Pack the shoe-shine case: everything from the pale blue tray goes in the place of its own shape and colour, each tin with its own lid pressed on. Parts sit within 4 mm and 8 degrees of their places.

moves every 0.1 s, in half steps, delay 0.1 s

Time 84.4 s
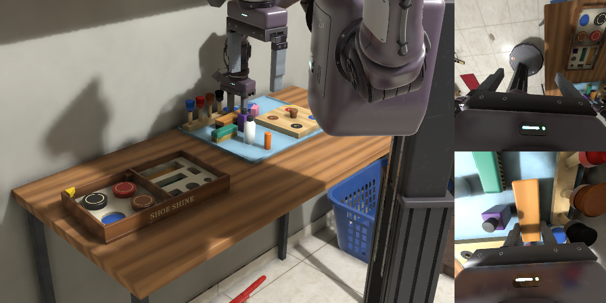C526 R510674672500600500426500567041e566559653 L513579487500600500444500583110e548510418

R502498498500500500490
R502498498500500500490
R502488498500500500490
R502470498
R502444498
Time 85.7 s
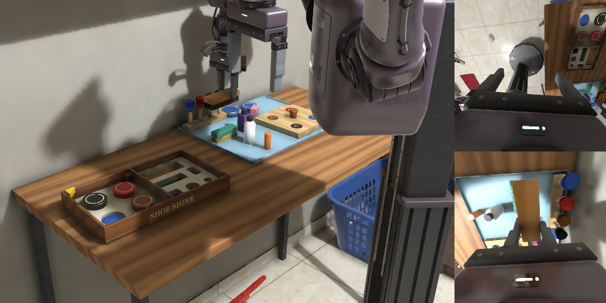C526 R499650651500600501428499569041e569558653 L513579487500600500444500583110e548510418

R457504407498502500500
R454504408
R454504408500502500500
R454504408500504502500
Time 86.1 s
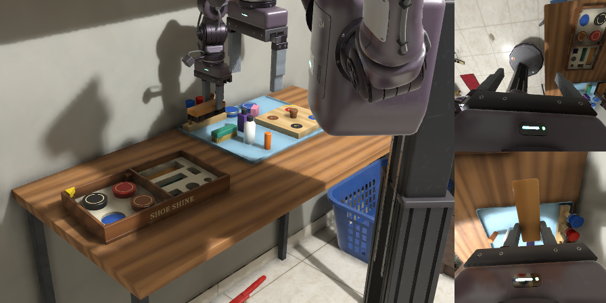C526 R488651631500600500429500570041e555564653 L513579487500600500444500583110e548510418

R454504408
R454504408500502500500
R456504409500504500500e409524477
R454504408e410510471
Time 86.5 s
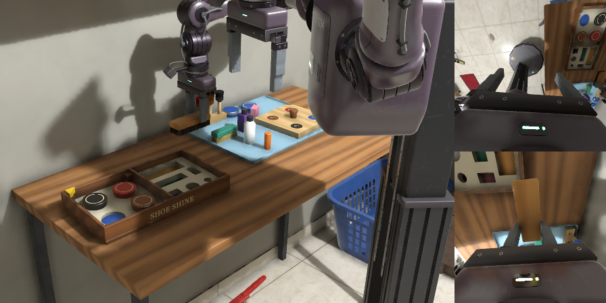C526 R479653613500600500430500572041e542570651 L513579487500600500444500583110e548510418

R454502410500502502500e410508463
R456506409498502500500e411500457
R456510411498502500500e413490452
R463518425500502502500e423486450
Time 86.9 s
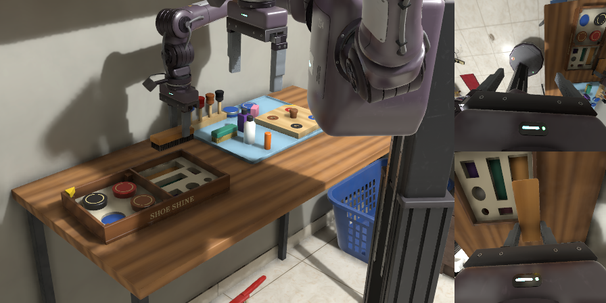C526 R467655590500600500432500573041e518570641 L513579487500600500444500583110e548510418

R478534448500502502500e445486460
R490536473e466488473
R497522492
R502510498
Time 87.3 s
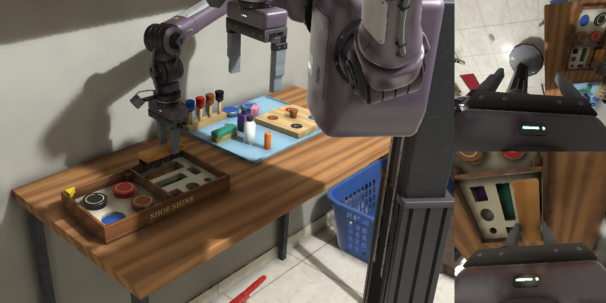C526 R463662583499600500433499574041e510568635 L513579487500600500444500583110e549510418

R504504500
hold
hold
R502476498
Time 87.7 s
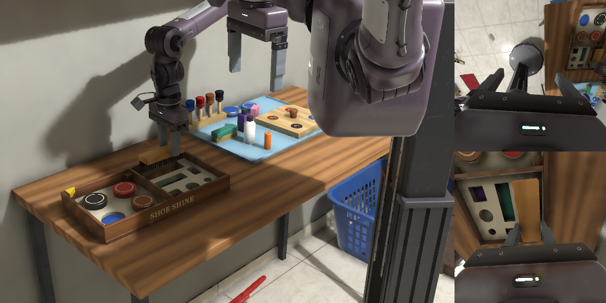C526 R464662583499600500433499574041e510568635 L513579487500600500444500583110e549510418

R504456504e502474504
R506462527e517466513
R510478553498500502500e536478527
R514494579
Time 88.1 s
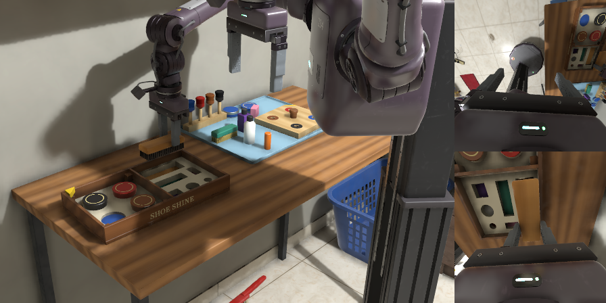C526 R465655589499600500433499574041e515563639 L513579487500600500444500583110e548510417

R515504597498500504500
R517512603498500504500
R515514603498500504500
R515524597498500504500
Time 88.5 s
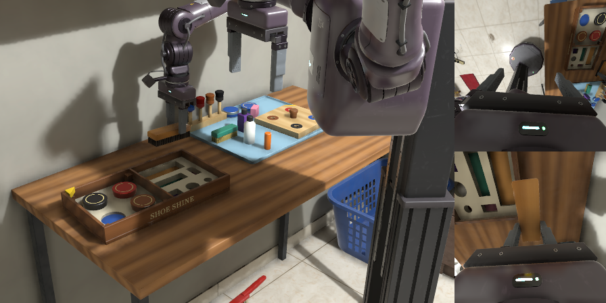C526 R467658612496600497433500574041e531565648 L513579487500600500444500583110e548510418

R514536587498500504500
R510548561
R506552532500500502500
R501536510
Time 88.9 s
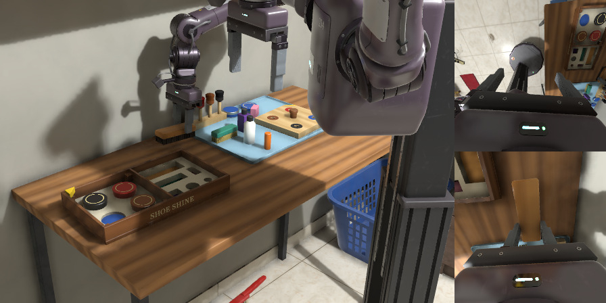C526 R469668626495600496433500574041e537567650 L513579487500600500444500583110e548510417

R502518500
hold
hold
hold
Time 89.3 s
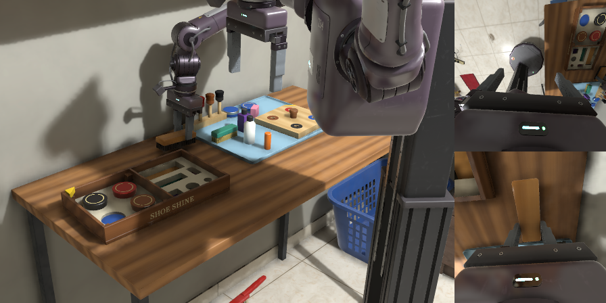C526 R469671627494600496433499574041e536568650 L513579487500600500444500583110e548510417

hold
hold
R500508498
R502516498
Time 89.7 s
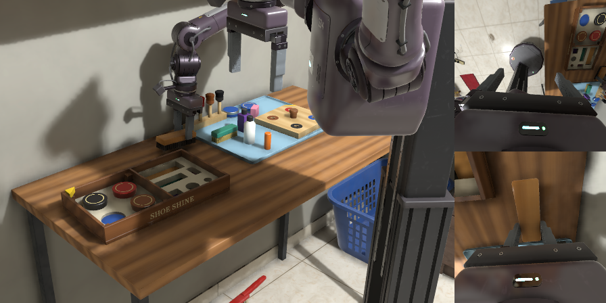C526 R469672627494600496433499574041e536568650 L513579487500600500444500583110e548510418

R502514498
R502510498
R502508498
R502506498
